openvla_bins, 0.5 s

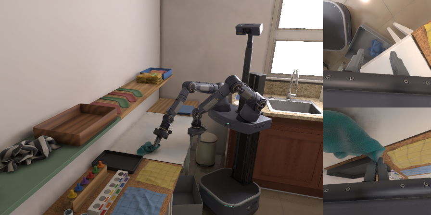R -46 282 1764, -44 88 -19, 74 23 -63, 4. L 240 255 1704, -1 94 33, -86 16 -49, 55. Base. Camera 1670, 1 -94 -33

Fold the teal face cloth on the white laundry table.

159 68 150 144 136 116 0 128 128 128 128 128 128 127 128 128 128
